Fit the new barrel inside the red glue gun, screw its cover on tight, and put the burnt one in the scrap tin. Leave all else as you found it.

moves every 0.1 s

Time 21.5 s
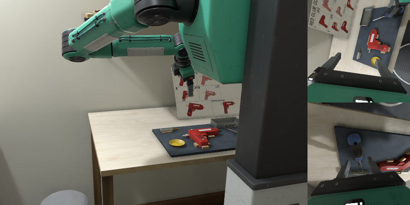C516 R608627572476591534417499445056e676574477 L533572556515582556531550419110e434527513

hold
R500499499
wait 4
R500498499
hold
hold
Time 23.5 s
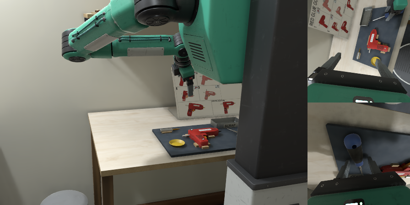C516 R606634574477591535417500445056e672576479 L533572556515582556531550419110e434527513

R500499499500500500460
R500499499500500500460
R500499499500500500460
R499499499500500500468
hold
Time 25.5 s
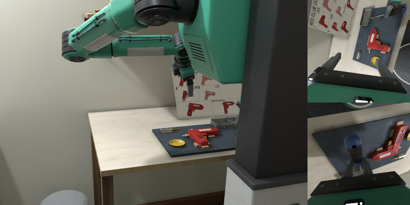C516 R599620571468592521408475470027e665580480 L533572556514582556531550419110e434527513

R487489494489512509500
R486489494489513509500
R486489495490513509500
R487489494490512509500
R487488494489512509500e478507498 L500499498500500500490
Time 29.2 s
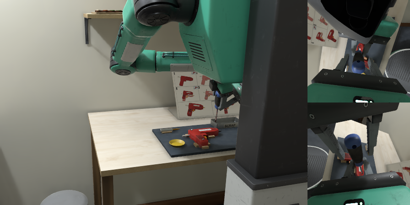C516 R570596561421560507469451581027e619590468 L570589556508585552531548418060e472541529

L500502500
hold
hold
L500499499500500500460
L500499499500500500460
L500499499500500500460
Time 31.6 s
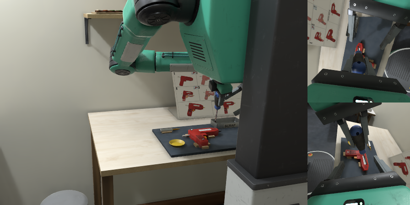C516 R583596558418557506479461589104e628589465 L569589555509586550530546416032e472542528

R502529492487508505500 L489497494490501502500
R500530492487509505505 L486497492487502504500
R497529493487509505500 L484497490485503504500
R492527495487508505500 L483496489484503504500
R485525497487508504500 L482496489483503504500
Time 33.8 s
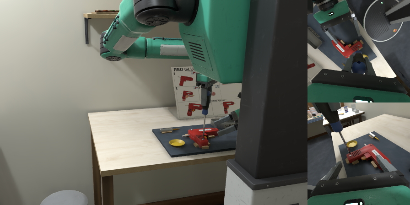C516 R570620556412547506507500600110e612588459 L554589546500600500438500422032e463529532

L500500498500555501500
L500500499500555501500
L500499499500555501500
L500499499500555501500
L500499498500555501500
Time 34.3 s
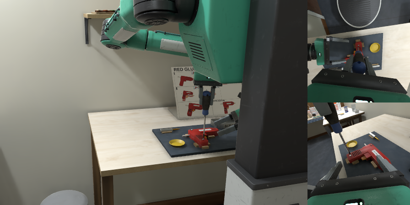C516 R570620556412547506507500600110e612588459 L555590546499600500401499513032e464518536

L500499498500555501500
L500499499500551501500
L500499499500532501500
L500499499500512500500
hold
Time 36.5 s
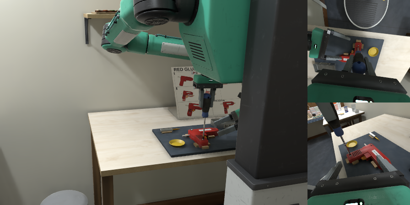C516 R570620556412547506507500600110e612587459 L555592545498600500405499469032e465522535

L500502499500444499500
L500502499500444499500e498520491
L500502499501444499500
L500502499501445499500
L500502499501445498500
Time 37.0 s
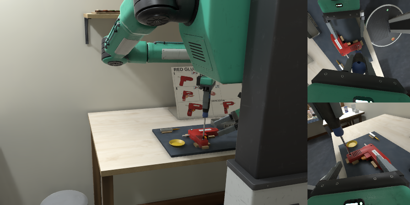C516 R570620556412547506507500600110e612588459 L555592545499600499478499402032e464533530

L500502499501444498500
L500502500500444498500
L500502500500444498500e501522486
L500502499501444499500
L500502499501444499500
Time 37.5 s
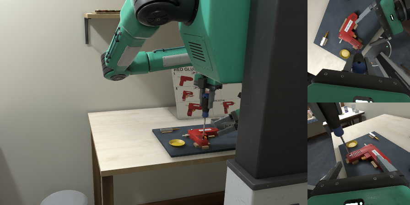C516 R570620556412547506507500600110e612587459 L555592545500600499566499425032e466545523

L500502499500444498500
L500502499500444498500e505522484
L500502499501444498500e502511491
L500502499500445498500e500505496
L500502499500445498500e499503497
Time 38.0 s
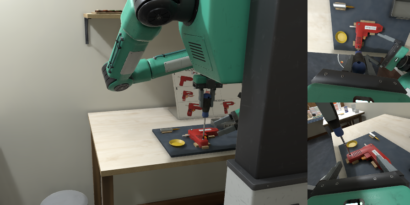C516 R570620556412547506507500600110e612588459 L555592546501600500596499529032e468554518

L500502499500444499500e500502498
L500502499500445499500e500502498
L500501499500450499500e500504497
L500497498500473499500
L500492498500496499500e496490507
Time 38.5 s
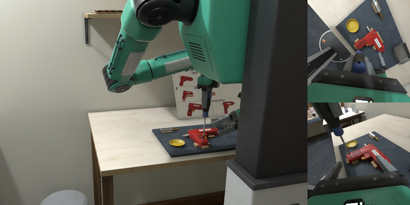C516 R570620556412547506507500600110e612588459 L555591546501600501551499586032e468555517

L500492498500504500500e495487509
hold
hold
hold
hold
L500499499500523500500
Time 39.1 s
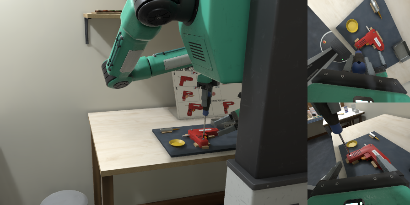C516 R570620556412547506507500600110e612587459 L555590545501600501557499582032e467552519

L500499499500547500500
L499499500500555501500
L500499499499554501500e494474516
L500499499499554501500
L500499499500555501500
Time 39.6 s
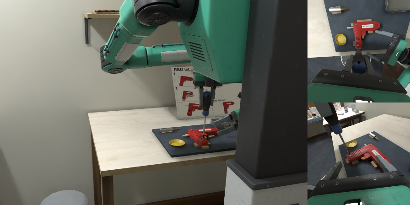C516 R570620556412547506507500600110e612587459 L555590546501600500600499504032e464540526

L500499499500555501500
L500498499500555501500
L499499499499555501500
L499499499499555501500e501477511
L500499499500555501500
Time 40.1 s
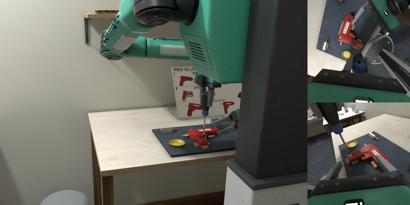C516 R570620556412547506507500600110e612587459 L555590546500600499545499411032e463528532

L500498499500555501500
L500499499500554501500
L499499499500555501500
L499499499500555501500
L500498499499555501500
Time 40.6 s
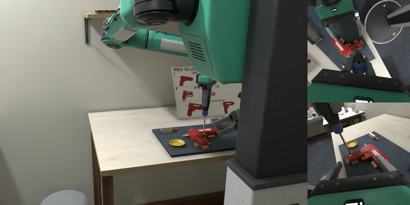C516 R570620556412547506507500600110e612587459 L555590545499600499446499416032e464518537

L500499500500555501500e505480507
L500499500500554501500
L500499499500554501500
L500499499500555501500
L500498499499555501500
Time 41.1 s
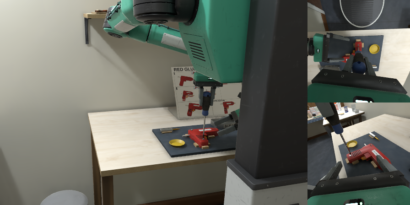C516 R570620556412547506507500600110e612587459 L555590546499600501400499503032e467508540

L500498499499553500500
L499499500500542500500
L499499499500528500500
L500499499500515500500
hold
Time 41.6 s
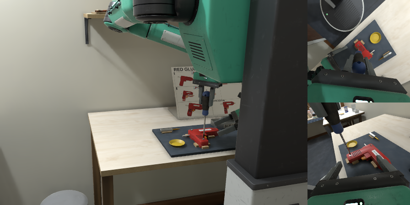C516 R570620556412547506507500600110e612587459 L555590546500600501417499556032e468503541

hold
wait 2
L500500497
L500502496
L500505497
L500506499500497501500
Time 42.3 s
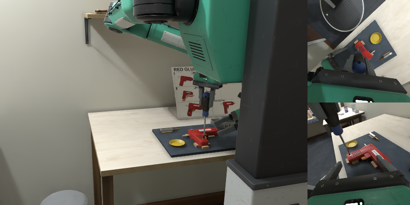C516 R570620556412547506507500600110e612587459 L555591545500600501417499556032e468504541

L500504499500477500500
L500502499501456499500e497512497
L500502499501446499500
L499502499500444498500
L499502499501444498500
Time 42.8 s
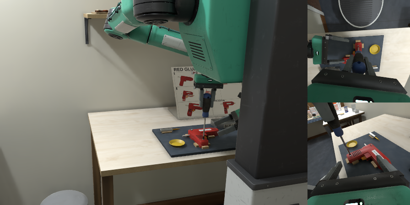C516 R570620556412547506507500600110e612587459 L555592545498600500400498495032e467511539

L500502499501445499500e495519494
L500502499500445499500
L500502500500444499500e496519493
L500502499500444499500
L500502499500445498500
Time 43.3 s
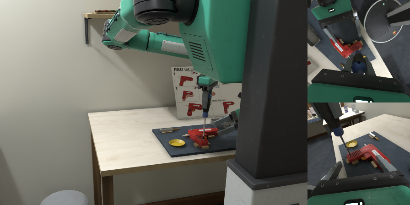C516 R570620556412547506507500600110e612587459 L555592545498600499453498412032e465520536

L499502499501444498500e495520491
L500503499500444498500
L500503500500444499500
L500503499500444499500
L500503499500445498500e497521488
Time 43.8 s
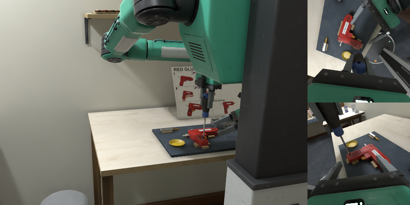C516 R570620556412547506507500600110e612588459 L555592545500600499561499421032e464531531

L500503499501445498500
L500503500500444498500
L500503500500444498500
L500503500500444498500e501524485
L500503499501444498500
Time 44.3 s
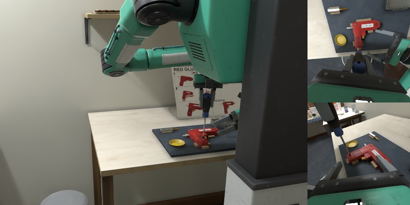C516 R570620556412547506507500600110e612587459 L555592546501600499600499501032e465543525

L500503499501444498500
L500503499501446498500e505524483
L500503500500452498500
L500502500500463498500
L500497499500483499500
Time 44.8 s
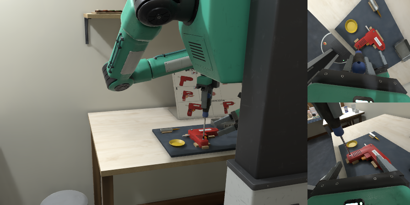C516 R570620556412547506507500600110e612587459 L555592546500600500557499582032e468554517

L500493499500504499500
L500493499500528500500
L500496498500546501500e491476516
L500498499500553501500e491473518
L500499499499555501500
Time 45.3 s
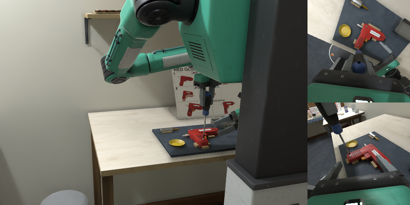C516 R570620556412547506507500600110e612587459 L555590546501600501589499545032e466546522

L500499499499555501500
L500498499499555500500
L499499499499555500500
L499499499500555501500e498476513
L500499499500555501500
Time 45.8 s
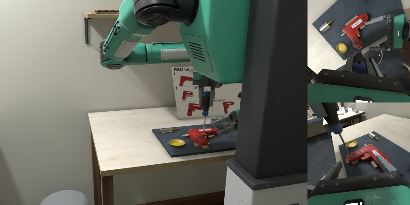C516 R570620556412547506507500600110e612588459 L555590545501600499584499446032e463534529

L500498499500555501500
L500499498500555501500
L500499498500555501500
L499499499500555501500
L499498499499555501500e503478509
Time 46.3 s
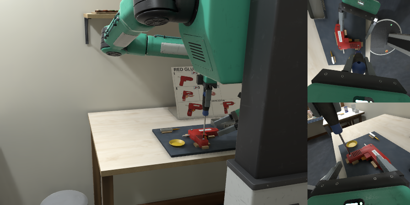C516 R570620556412547506507500600110e612588459 L555590545500600499506499400032e464524534

L500499499499556501500
L500499499500554501500
L500499499500555501500
L500498499500555501500
L500498499500555501500
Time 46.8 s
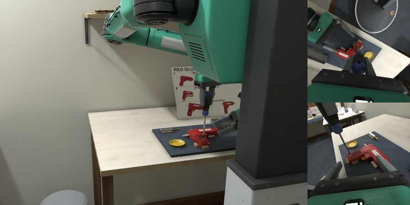C516 R570620556412547506507500600110e612588459 L555590545498600500412498453032e466513538

L500499499500554500500
L500499499499555501500
L500499499500553501500e505481505
L500499499500542500500
L499499499500529500500
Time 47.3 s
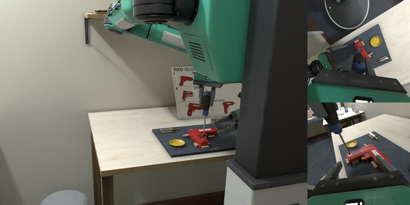C516 R570620556412547506507500600110e612587459 L555590545499600501411499545032e468504541

L499498499500514500500
L500499499500505500500
hold
hold
L500504499
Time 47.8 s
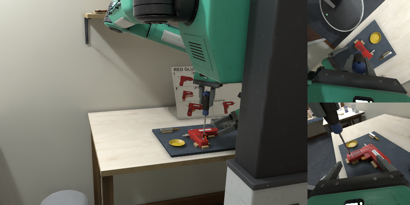C516 R570620556412547506507500600110e612587459 L555590545500600501417499556032e468504541

L500508499500496500500
L499506499500477500500
L500502499500456499500
L499502499500446499500
L499502499500444499500
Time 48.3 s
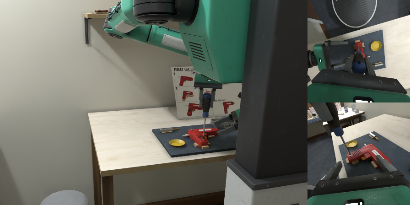C516 R570620556412547506507500600110e612587459 L555592545499600501400499505032e467510540

L499502499500445499500e495518494
L500502498500444499500
L500502498501445499500
L500502498500444499500
L500502499500444498500e496519492
